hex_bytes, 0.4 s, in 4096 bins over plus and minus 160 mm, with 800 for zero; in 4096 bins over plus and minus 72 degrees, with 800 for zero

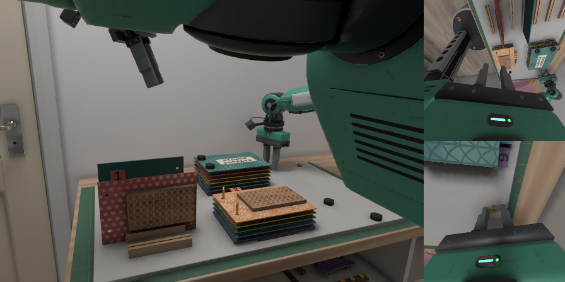R 208 341 980, -1 100 -1, -57 1 82, 29. L -103 35 551, 37 93 -2, 7 0 100, 28. Base. Camera 1211, 1 26 97, 100 -2 0

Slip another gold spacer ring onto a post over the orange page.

8027FA848800800800BD4800800800800800800BF3800800800
